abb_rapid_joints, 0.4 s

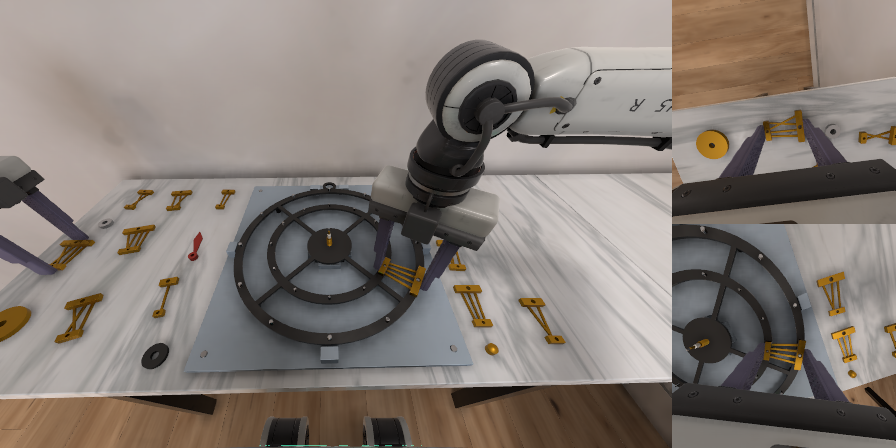R joints 111 35 -94 120 -72 88 113, 351 -108 44, 1 0 -100, -49 -87 0, 67. L joints 129 80 -124 89 -84 94 -81, 412 523 15, 0 0 -100, 100 2 0, 67. Torso joints 208. Base. Head 0 46. Camera 151 0 358, 70 0 -72, 0 -100 0
T_ROB_R: MoveAbsJ [110.9,35.4,-94.4,120.1,-71.7,88.3,112.8], vmax, fine, tool0;
T_ROB_R: g_MoveTo 67.2;
T_ROB_L: MoveAbsJ [128.8,80.0,-123.8,89.4,-83.9,94.4,-81.2], vmax, fine, tool0;
T_ROB_L: g_MoveTo 67.2;
Set_torso [207.6];
Set_base [0.0,0.0,0.0];
Set_head [-0.1,45.9];

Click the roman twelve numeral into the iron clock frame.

T_ROB_R: g_MoveTo 57.0;
T_ROB_L: MoveAbsJ [128.8,80.4,-123.7,89.8,-84.1,94.4,-81.1], vmax, fine, tool0;
T_ROB_L: g_MoveTo 56.9;
Set_base [-0.1,0.0,0.0];
Set_head [-0.1,45.8];
